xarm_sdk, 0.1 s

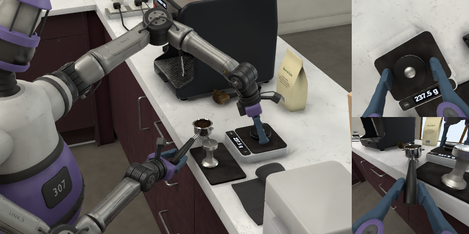R 349 359 18, 8 97 -25, 95 -14 -26, 25. L 551 551 57, 26 15 -95, 50 -86 0, 84. Camera 1050 -983 1067, -40 76 -51, 89 45 -2
right.set_servo_cartesian([349.3, 359.1, 18.3, -133.6, -68.8, 37.1])
right.set_gripper_position(209)
left.set_servo_cartesian([551.4, 550.8, 57.3, 179.9, -17.8, 30.3])
left.set_gripper_position(715)

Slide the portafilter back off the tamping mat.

right.set_servo_cartesian([349.3, 359.0, 18.6, -133.9, -69.0, 37.2])
right.set_gripper_position(0)
left.set_servo_cartesian([550.4, 550.5, 73.3, 179.9, -17.9, 30.3])
